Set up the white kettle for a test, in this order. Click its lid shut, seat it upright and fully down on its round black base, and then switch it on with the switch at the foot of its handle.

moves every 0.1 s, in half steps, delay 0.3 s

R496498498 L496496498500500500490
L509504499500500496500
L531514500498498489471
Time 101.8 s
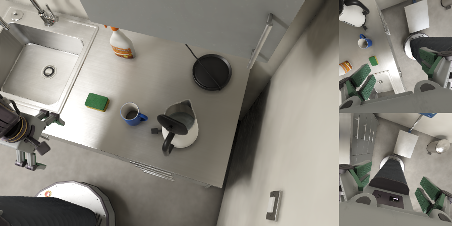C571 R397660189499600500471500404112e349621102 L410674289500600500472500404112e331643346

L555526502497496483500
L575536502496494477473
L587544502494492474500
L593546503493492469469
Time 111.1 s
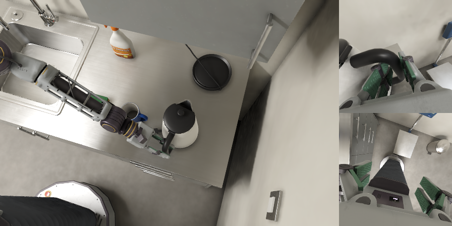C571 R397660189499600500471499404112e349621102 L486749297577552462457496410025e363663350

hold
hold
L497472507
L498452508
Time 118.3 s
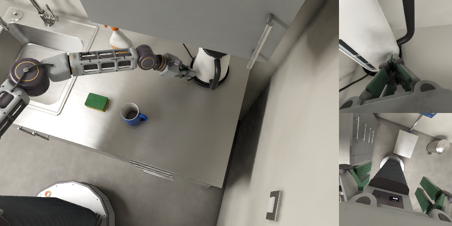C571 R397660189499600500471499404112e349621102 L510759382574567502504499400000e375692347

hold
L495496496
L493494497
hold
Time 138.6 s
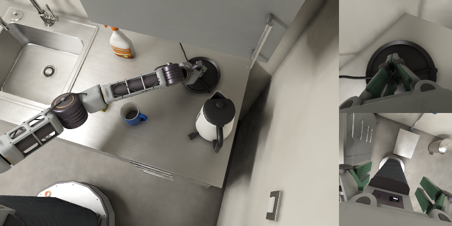C571 R397678189499600500471499404112e349639102 L523771391552573544565500424000e399722329

L472494484496506505500
L472494484494504506500
L471496482494504506500
L472496484496504505500
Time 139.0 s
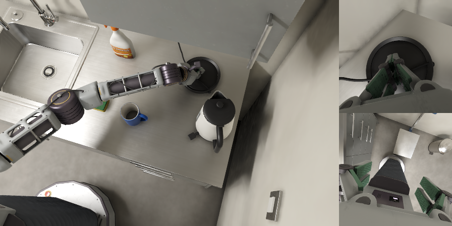C571 R397678189499600500471499404112e349639102 L519770389552576540561500421000e392722334

L473496486496502505500
L482496490
hold
hold
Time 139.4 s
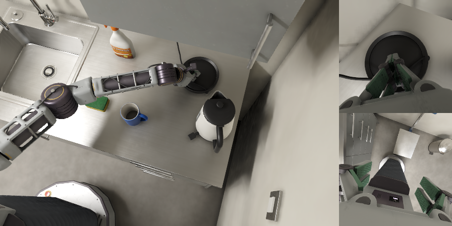C571 R397678189499600500471499404112e349639102 L514770386550579537559500420000e387720339

hold
L486496492498500504500
L477496488497500507500
L472496489495500508500
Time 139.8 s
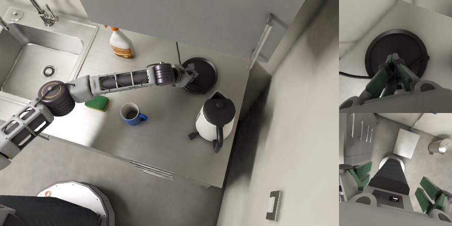C571 R397678189499600500471499404112e349639102 L513770385549580536560500420000e386720339

L471498487494498506500
L473498486494498506500
L477498488494498506500
L487498489
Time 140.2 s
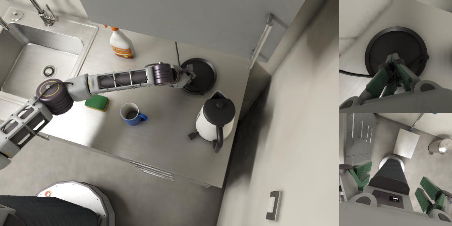C571 R397678189499600500471499404112e349639102 L509771383545583534560500420000e383718342

L493498492
hold
hold
L493490492498498501500
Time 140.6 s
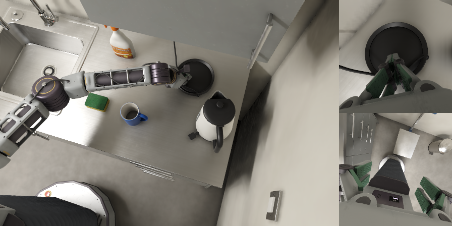C571 R397678189499600500471499404112e349639102 L505771382542585532561500420000e382716343

L488482491
L482480490497496502500
L478484490496496505500
L473486490496496505500
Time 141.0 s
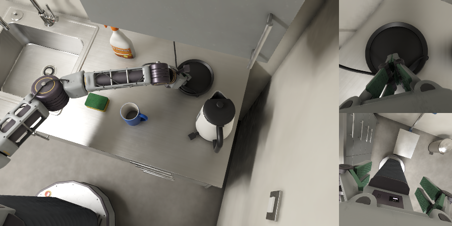C571 R397678189499600500471499404112e349639102 L504769382541585532561500421000e381715344

L473488490
L473490493497498502500
L471492494495496503500
L472494496
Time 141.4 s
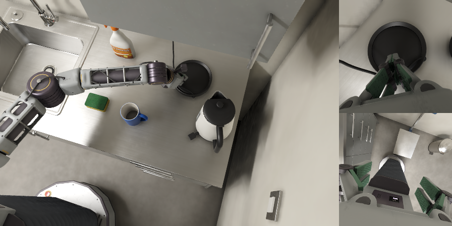C571 R397678189499600500471499404112e349639102 L500767380538587532563501422000e378711346

L472496496
L481496495498498501500
hold
hold
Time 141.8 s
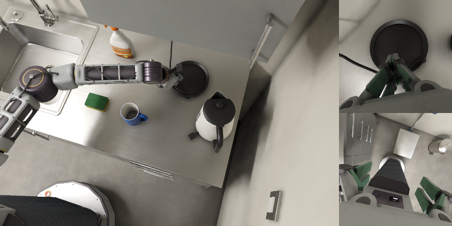C571 R397678189499600500471499404112e349639102 L495767380536588531564500423000e374705348

hold
hold
hold
hold
